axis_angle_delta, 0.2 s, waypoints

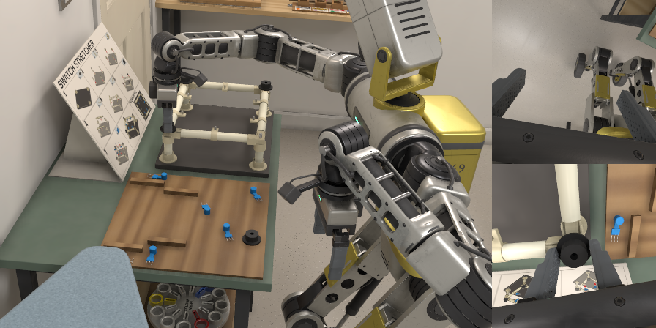R 504 -339 123, 0 0 -100, 4 100 0, 36. L 239 296 223, 0 0 -100, 0 -100 0, 110. Base. Camera 508 1121 920, -12 -84 -53, -99 11 5

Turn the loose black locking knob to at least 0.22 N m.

right position: 0.0 0.0 -0.1; rotation: 0.00 0.00 -1.00 10.5; gripper: 0.0
left position: 0.0 0.0 0.0
